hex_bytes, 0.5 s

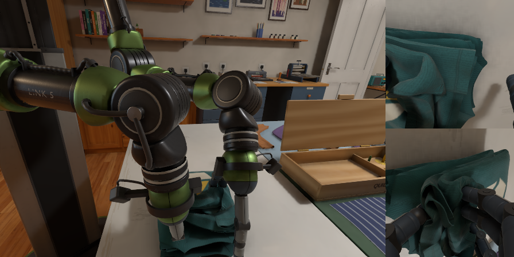R -25 283 288, 3 83 56, -18 -55 82, 25, tips 0 -22 146, 12 20 147, -12 20 147. L 75 300 292, -9 99 5, 15 7 -99, 126, tips 0 75 145, 12 -75 146, -12 -74 146. Base. Camera 362, 1 37 93, 100 -3 0

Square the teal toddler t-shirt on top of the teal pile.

7FA82B7FA7FF8147EBAE080078C80780086D80480087B80480080080080080080000080080080080080F808800800800800800800
